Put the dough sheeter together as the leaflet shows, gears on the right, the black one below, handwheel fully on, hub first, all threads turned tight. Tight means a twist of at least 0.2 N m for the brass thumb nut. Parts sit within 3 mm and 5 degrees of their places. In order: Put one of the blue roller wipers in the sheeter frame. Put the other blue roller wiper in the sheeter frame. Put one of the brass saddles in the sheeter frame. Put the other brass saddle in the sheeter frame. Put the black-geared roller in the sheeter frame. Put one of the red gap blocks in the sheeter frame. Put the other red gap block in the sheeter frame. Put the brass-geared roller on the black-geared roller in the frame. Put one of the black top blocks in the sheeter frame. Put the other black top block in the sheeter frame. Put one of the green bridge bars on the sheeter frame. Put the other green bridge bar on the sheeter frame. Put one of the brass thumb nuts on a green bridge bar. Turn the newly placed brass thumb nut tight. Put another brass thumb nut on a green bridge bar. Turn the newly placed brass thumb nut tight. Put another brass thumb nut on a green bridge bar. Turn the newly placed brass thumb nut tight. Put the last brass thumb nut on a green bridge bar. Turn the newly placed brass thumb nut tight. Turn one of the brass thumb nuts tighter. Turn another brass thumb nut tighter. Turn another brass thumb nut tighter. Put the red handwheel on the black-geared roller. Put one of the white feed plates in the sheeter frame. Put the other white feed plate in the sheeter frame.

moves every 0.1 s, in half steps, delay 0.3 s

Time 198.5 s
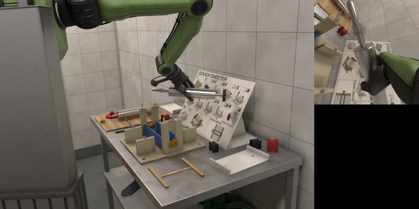C516 R533581550556583495511499599011t516534622i521558623m505562624r488569621e532484489

hold
hold
B500500503
B500500513
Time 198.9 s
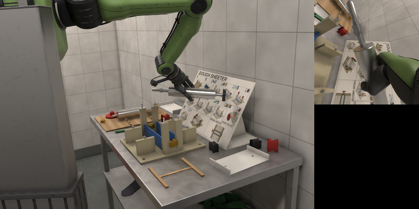C516 R532581550556583494511499599011t516534622i521558623m505562624r488569621e532483490

R497496495500498500500t497522492 B500500527
R496496499 B500500540
B500500551
R494494499 B500500561
B500500568
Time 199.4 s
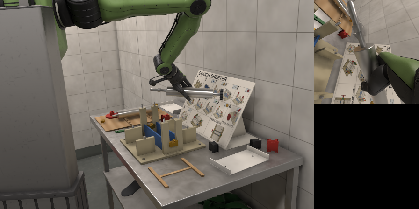C516 R529581555556583497507499600011t516534622i521558623m505562624r488569621e531484493

R495496495 B500500572
B500500574
B500500572
B500500569
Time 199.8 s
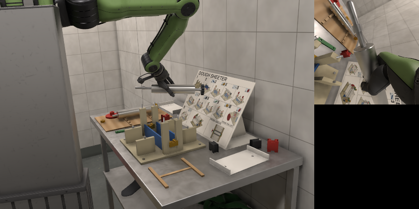C516 R507581579555583509486499599012t516534622i521558623m505562624r488569621e519483523

B500500563
B500500555
B500500544
R503496493 B500500532
